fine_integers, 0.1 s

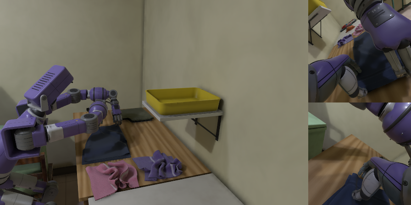R 501 269 45, 0 1 -100, 9 100 1, 50, tips 15 15 124, 21 79 125, 4 79 125, -12 80 122. L 632 275 44, 0 0 -100, -12 99 0, 50, tips 15 -14 124, 21 -79 125, 4 -80 125, -13 -79 122. Base. Camera 323 -1336 731, 34 89 -30, 94 -35 4
50080,26865,4452,1370,31369,94,4965,1499,1462,12448,2086,7914,12529,391,7940,12523,-1242,7981,12199,63158,27477,4357,1870,-31347,20,5009,1465,-1440,12433,2103,-7925,12531,360,-7974,12541,-1291,-7946,12187,0,0,0

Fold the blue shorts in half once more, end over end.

50025,26785,3940,1368,31368,89,4962,1512,1467,12445,2084,7930,12530,393,7942,12519,-1240,7994,12201,63163,27527,3909,3089,-31260,21,4987,1479,-1478,12432,2098,-7913,12531,365,-7921,12537,-1288,-7963,12190,16,16,0
